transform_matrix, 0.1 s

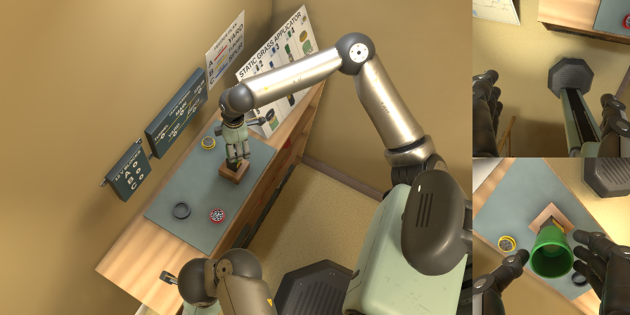R 580 -202 183, 0 0 -100, -70 71 0, 57, tips 0 -38 145, 23 36 146, 0 37 147, -23 36 147. L 409 262 346, 0 0 -100, 0 -100 0, 126, tips 0 76 145, 23 -74 147, 0 -74 147, -23 -74 147. Base. Camera 300 349 1234, 21 -43 -88, -90 -44 0
right matrix: -0.711 -0.703 -0.002 0.580 -0.703 0.711 -0.001 -0.202 0.002 0.001 -1.000 0.183; gripper: 0.057; thumb: 0.000 -0.038 0.145; index: 0.023 0.036 0.146; middle: 0.000 0.037 0.147; ring: -0.023 0.036 0.147
left matrix: 1.000 0.001 -0.001 0.409 0.001 -1.000 -0.001 0.262 -0.001 0.001 -1.000 0.346; gripper: 0.126; thumb: 0.000 0.076 0.145; index: 0.023 -0.074 0.147; middle: 0.000 -0.074 0.147; ring: -0.023 -0.074 0.147
base: 0.000 0.000 0.000

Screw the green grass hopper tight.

right matrix: -0.315 -0.949 -0.002 0.580 -0.949 0.315 -0.003 -0.201 0.003 0.001 -1.000 0.184; gripper: 0.058; middle: 0.000 0.036 0.147
left matrix: 1.000 0.001 -0.002 0.409 0.001 -1.000 0.000 0.262 -0.002 0.000 -1.000 0.346
